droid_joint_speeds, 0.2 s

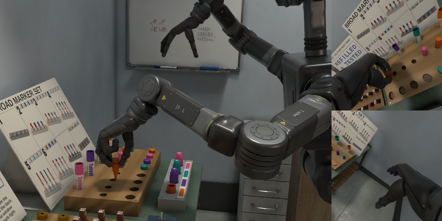R joints 124 61 -75 111 -93 97 -130, 459 -269 293, 0 0 -100, 100 0 0, 96, tips 15 -12 123, 21 106 124, 4 106 125, -13 107 122, -28 104 102. L joints 79 52 -61 98 58 -76 38, 594 271 73, 0 0 -100, -100 6 0, 14, tips 15 -31 124, 25 -60 125, 6 -61 125, -9 -41 58, -21 -40 53. Torso joints 200. Base. Camera 393 1323 481, 7 -97 -24, -100 -8 3

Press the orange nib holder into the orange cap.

[0.00, 0.00, 0.00, 0.00, 0.00, 0.00, 0.00, 0.00, 0.000, 0.000, 0.000, 0.000, 0.000, 0.000, 0.000, 0.000, 0.000, 0.000, 0.000, 0.000, 0.000, 0.000, 0.000, -0.15, 0.44, 0.12, 0.91, 0.04, -0.22, 0.45, 0.99, 0.000, 0.000, 0.000, 0.000, 0.000, 0.000, 0.000, 0.000, 0.000, -0.002, -0.004, -0.005, -0.001, -0.004, -0.005, 0.000, 0.000, 0.000, 0.00]
